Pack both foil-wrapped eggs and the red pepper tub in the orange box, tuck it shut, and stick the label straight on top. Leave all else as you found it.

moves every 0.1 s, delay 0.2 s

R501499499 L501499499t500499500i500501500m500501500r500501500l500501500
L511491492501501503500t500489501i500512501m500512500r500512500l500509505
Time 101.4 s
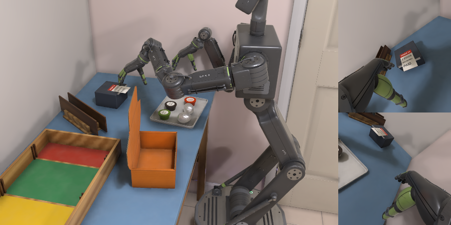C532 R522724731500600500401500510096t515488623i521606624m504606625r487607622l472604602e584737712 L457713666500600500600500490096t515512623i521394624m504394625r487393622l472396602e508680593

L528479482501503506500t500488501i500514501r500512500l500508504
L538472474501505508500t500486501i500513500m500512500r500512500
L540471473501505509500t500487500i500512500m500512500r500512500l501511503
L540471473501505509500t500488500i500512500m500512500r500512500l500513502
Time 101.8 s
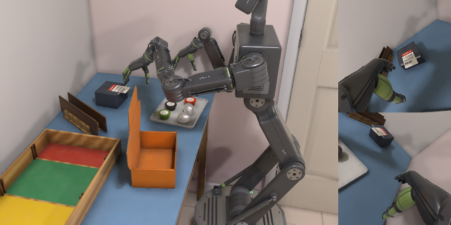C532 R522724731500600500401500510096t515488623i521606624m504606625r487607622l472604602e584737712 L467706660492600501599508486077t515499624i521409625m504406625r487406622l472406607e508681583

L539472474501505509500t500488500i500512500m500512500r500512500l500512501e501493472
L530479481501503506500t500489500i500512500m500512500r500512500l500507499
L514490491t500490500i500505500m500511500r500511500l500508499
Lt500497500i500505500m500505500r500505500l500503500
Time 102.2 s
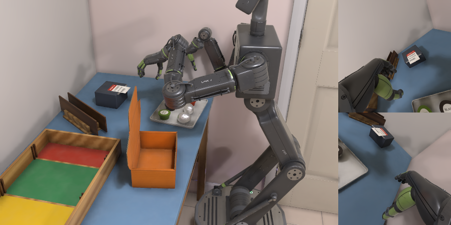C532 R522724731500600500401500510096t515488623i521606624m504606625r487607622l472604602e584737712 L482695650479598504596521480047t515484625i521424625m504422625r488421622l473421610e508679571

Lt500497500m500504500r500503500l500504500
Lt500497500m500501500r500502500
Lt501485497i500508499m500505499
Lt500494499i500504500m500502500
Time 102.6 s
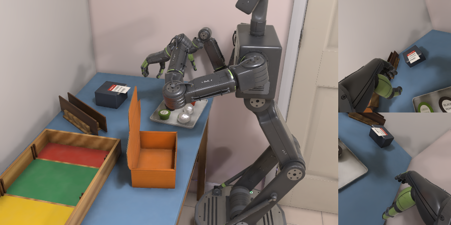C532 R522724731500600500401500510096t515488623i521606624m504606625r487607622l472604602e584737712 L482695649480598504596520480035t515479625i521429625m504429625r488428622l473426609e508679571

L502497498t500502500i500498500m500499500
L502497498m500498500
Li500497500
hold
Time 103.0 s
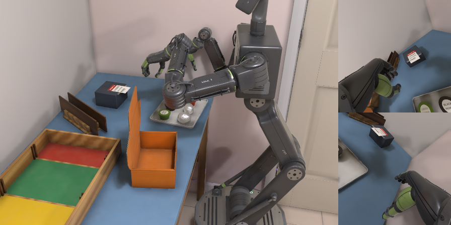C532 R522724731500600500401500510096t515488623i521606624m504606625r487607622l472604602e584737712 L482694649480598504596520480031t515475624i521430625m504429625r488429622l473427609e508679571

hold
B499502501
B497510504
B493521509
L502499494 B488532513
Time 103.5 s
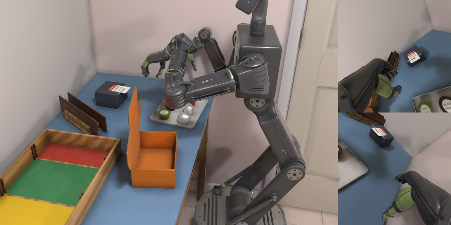C532 R522724730500600500400500510096t515488623i521606624m504606625r487607622l472604602e584737710 L482694649480598504596520480033t515477624i521429625m504429625r488429622l473427609e509679569

B484542517
B482550521
B480557524
B478560525
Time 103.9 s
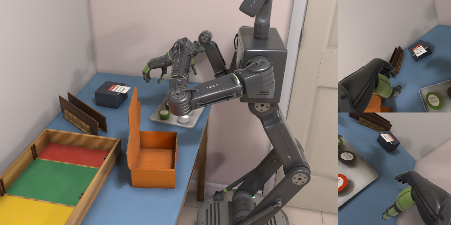C532 R522724711500600500400500506096t515488623i521606624m504606625r487607622l472604602e585737691 L486694627480598503597520485033t515477624i521429625m504429625r488429622l473427609e517679545

B478560525
B478558524
B480553522
B482548520
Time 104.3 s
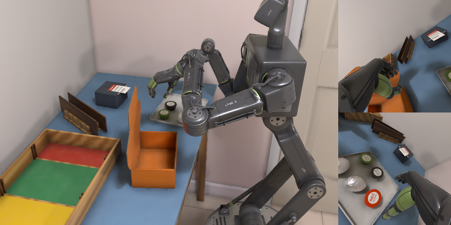C532 R524724677500600500400500498096t515488623i521606624m504606625r487607622l472604602e588737663 L494694591480598502598520492033t515477624i521429625m504429625r488429622l473427609e531679514

B486540517
B490529513
B494518508
B497508503
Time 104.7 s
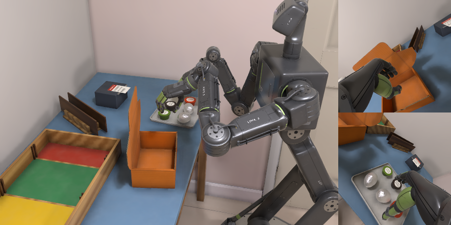C532 R527723652500600500400500492096t515488623i521606624m504606625r487607622l472604602e591737644 L503694564479598501598521498033t515477624i521429625m504429625r488429622l473427609e543679492

hold
hold
hold
hold
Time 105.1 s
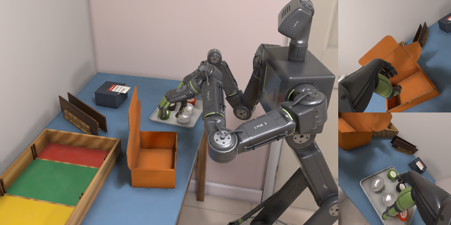C532 R527724649500600500400500491096t515488623i521606624m504606625r487607622l472604602e592737642 L504694561480598500598520498033t515477624i521429625m504429625r488429622l473427609e544679490

hold
R502504516500501500500t500511501i500489501m500488500r500488500l500491504e515497520 L500495478501502502500
R503511535500503500500e530493539 L497492460501503505500
R504512542501504500500t500507501i500494500m500490500r500490500l500493503e535489544 L497492453501504506500
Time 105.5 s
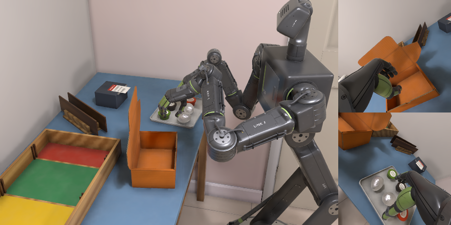C532 R528725652500600500400500492096t515491624i521602625m504603625r488604622l472602604e595736646 L503694558478598501598522497033t515477624i521429625m504429625r488429622l473427609e545679486

R503512541501503501500t500502500i500499500m500500499e533486539 L497492453500504505500
R502512540500503501500t500509501i500495501m500498500e524489525 L497491452500503505500
R503511537500503500500t500503500i500497500 L496492452501504505500
R502506523t500509501i500494501m500495501l500500501 L496492452501504505500
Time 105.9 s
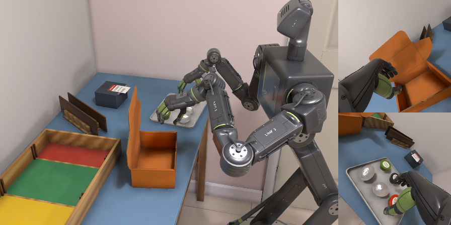C532 R529730668500600500400500496082t515499625i521595625m504595625r488594622l472595606e608731661 L502691540471596502596529493033t515477624i521429625m504429625r488429622l473427609e558679465

R501501507t500497499i500501499m500499500 L496492452501503505500
Rm500501500 L497492453501504505500
L497492452501504506500e546488470
Rt500498500i500501500 L497491452501503506500e545487475
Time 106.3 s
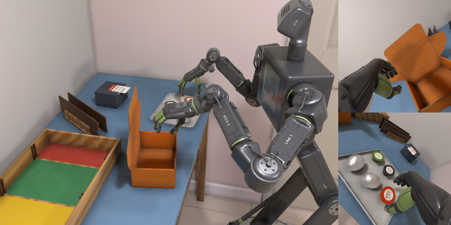C532 R529733676500600500400500498073t515504625i521591626m504592625r488594622l472595607e610731663 L499687520465593506593536488033t515477624i521429625m504429625r488429622l473427609e576678449

L496491453501503505500
L496492454501504505500
L496493457500504505500
L498494473500502504500
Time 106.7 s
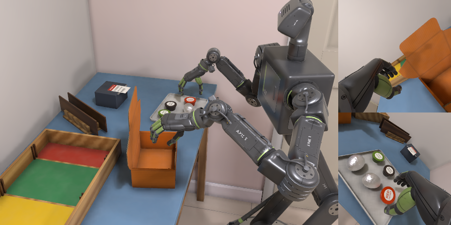C532 R529733676500600500400500498078t515500624i521593625m504593625r488594622l472595607e610730662 L497684499458590509589543483033t515477624i521429625m504429625r488429622l473427609e594672439

hold
hold
hold
hold
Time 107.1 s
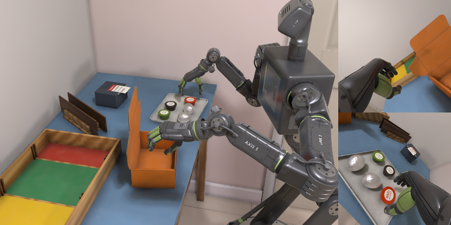C532 R529733676500600500400500498078t515500624i521593625m504593625r488594622l472595607e610730662 L496682489454588511586547481033t515477624i521429625m504429625r488429622l473427609e599670438

hold
R502498501 L501500502
hold
hold
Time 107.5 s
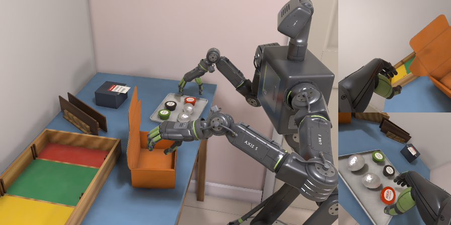C532 R529733676500600500400500498078t515500624i521593625m504593625r488594622l472595607e610730662 L496682490454588510586547481033t515477624i521429625m504429625r488429622l473427609e599670438

R501502500t500501500i500498500m500499500l501497501
R500514500t500502500r500496500
R499527500t500507501i500496501m500498500
R500526500500501501500t500501500i500499500m500499500
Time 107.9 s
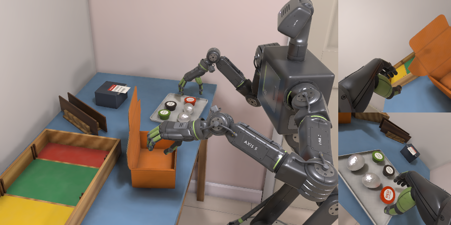C532 R529735676500600500400500498076t515501624i521591625m504593625r488593622l473593608e611731661 L495682490454588510586547481033t515477624i521429625m504429625r488429622l473427609e599670438

R501518500t500505500i500497500m500498500
R501509500t500499500i500501500m500499500
R501503501t500505500i500498500m500497500
Rt500499500i500501500m500499500l500499501
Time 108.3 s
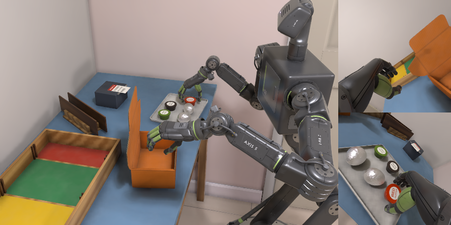C532 R529744676500600500400500499070t515505625i521589626m504591625r488590622l473592608e615732657 L496682490454588510586547481033t515477624i521429625m504429625r488429622l473427609e599670438

R501499500
Rt500502500i500496500m500495500r500495500l500493501
Rt500502500i500496500l500495501
Ri500496500m500495500r500496500l499498500
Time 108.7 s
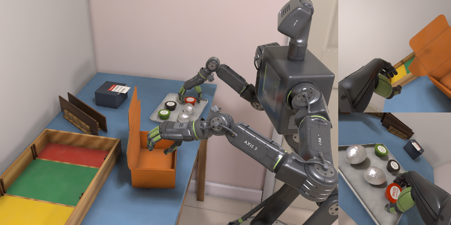C532 R529744676499600500400500499069t515505625i521589626m504589625r488590622l473590609e615733657 L495682490454588510586547481033t515477624i521429625m504429625r488429622l473427609e599670438

Rt500502500i500496500m500495500r500495500l499502499
Ri500496500m500495500r500495500l499503498
Rt500503500i500496500m500495500r500495500l499503498
Rt500499500i500495500m500499500r500495500l499503498
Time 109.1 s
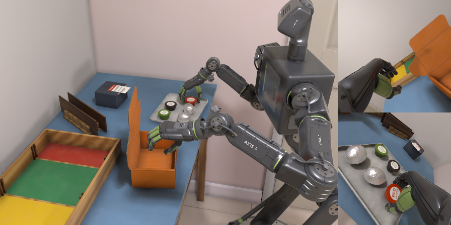C532 R529744676500600500400500499060t515508625i521583626m504582626r488583622l473583611e615733657 L496682490454588510586547481033t515477624i521429625m504429625r488429622l473427609e599670438

Rt500498500i500495500r500495500l499508498
Ri500495500r500495500
Rt500502500i500499500m500499500
Rt500508500i500499500m500498500
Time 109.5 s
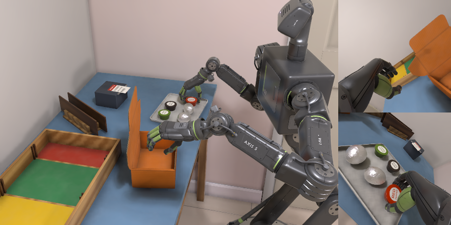C532 R529744676500600500400500499058t515507625i521578626m504581626r488577622l473586610e615733657 L496682490454588510586547481033t515477624i521429625m504429625r488429622l473427609e599670438

Rt501511499i500498499m500497499
Rt501509499
Rt500508499i500494499m500495499r500498500
Ri500493500
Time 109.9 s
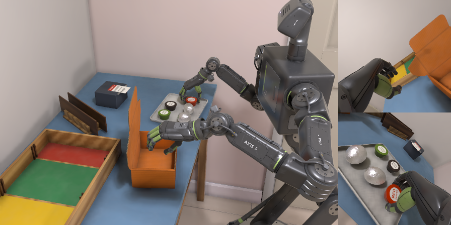C532 R529744676500600500400500499055t515510625i521579625m504580625r488574622l472590609e615733657 L496682490454588510586547481033t515477624i521429625m504429625r488429622l473427609e599670438

hold
Rt500509500
R501495500
R500477501
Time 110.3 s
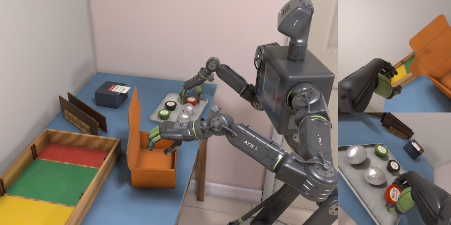C532 R529744676500600500400500499054t515509624i521577626m504579625r488573622l472590609e615733657 L496682490454588510586547481033t515477624i521429625m504429625r488429622l473427609e599670438

R500456500
R499448496
R497449488e478481533
R493462473499498500500e487475538
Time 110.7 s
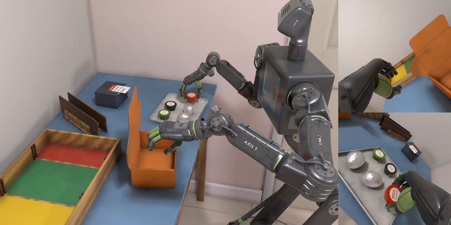C532 R529732676499600500400499499054t515509624i521577626m504579625r488573622l472590609e608729664 L496682490454588510586547481033t515477624i521429625m504429625r488429622l473427609e599670438

R490477459499497499500e491474534
R489488451499497500500e484483518 L501499500
R488495449499497500500e479488510
R487499448500497500500e474489508 L501500500
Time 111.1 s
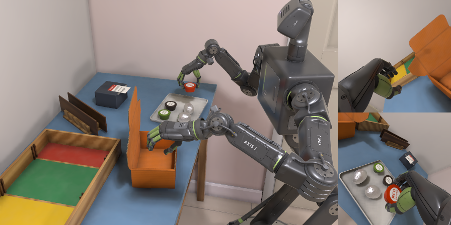C532 R525717662500600500400500496054t515509624i521577626m504579625r488573622l472590609e602719677 L496682490454588510586547481033t515477624i521429625m504429625r488429622l473427609e599671438

R488499448500497501500
R488499448499497501500
R488498447499496500500e459499485
R488498447499496500500e459496483
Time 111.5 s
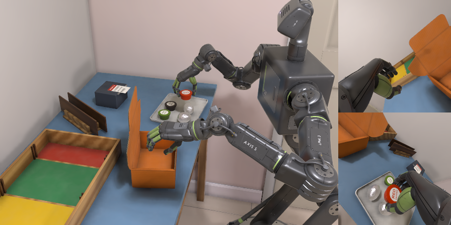C532 R518717637500600501400500491054t515509624i521577626m504579625r488573622l472590609e588717677 L495683490454588510586547481033t515477624i521429625m504429625r488429622l473427609e599671438

R488498448499497500500
R488499449499497501500
R488499449499497501500
R489498449500497500500
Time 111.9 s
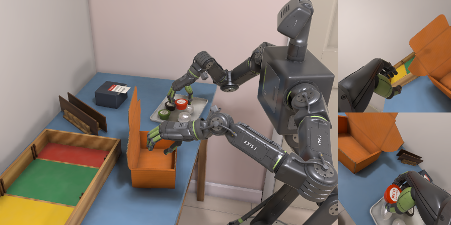C532 R513717616500600500401500487054t515509624i521577626m504579625r488573622l472590609e570717666 L495683490454588510586547481033t515477624i521429625m504429625r488429622l473427609e599671438

R489498448500497500500
R488499449499497500500
R488499450499496500500
R488498450
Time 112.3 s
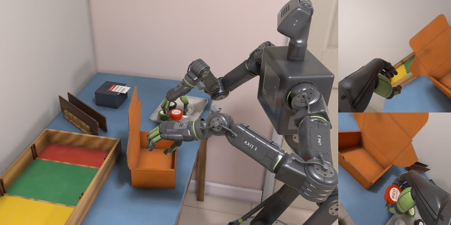C532 R507717594500600500401501483054t515509624i521577626m504579625r488573622l472590609e557717648 L495683490454588510586547481033t515477624i521429625m504429625r488429622l473427609e599670438

R489498450499497501500
R489498449499496501500e479483470
R488498449499497501500e474472478
R488498450499497500500e474467479
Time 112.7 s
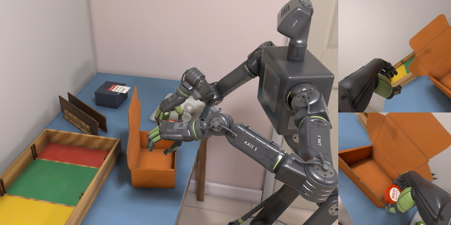C532 R501717571501600500403501478054t515509624i521577626m504579625r488573622l472590609e548712631 L495683490454588510586547481033t515477624i521429625m504429625r488429622l473427609e599671438

R489499450499497500500e477467475
R488499451499497500500e485474467
R488502453499497500500e494484462
R491517461e501494470
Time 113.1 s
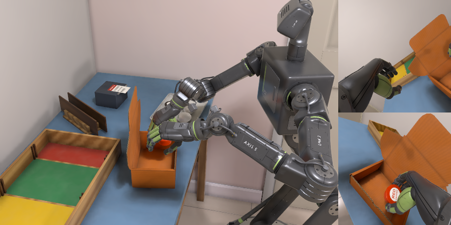C532 R495717548500600500404501474054t515509624i521577626m504579625r488573622l472590609e538699620 L495683490454588510586547481033t515477624i521429625m504429625r488429622l473427609e599671438

R493535474499498501500e502499485
R495546489e505508497
R496549499e509517501
R498542502e509517501
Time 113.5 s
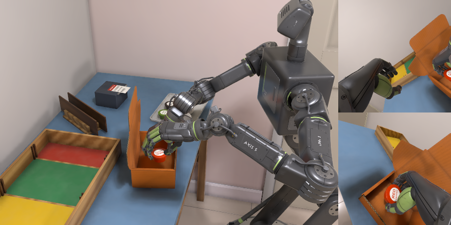C532 R491727533500600501405500470054t515509624i521577626m504579625r488573622l472590609e539698611 L496683490454588511586547481033t515477624i521429625m504429625r488429622l473427609e599670438

R500529502
R501514502
hold
hold
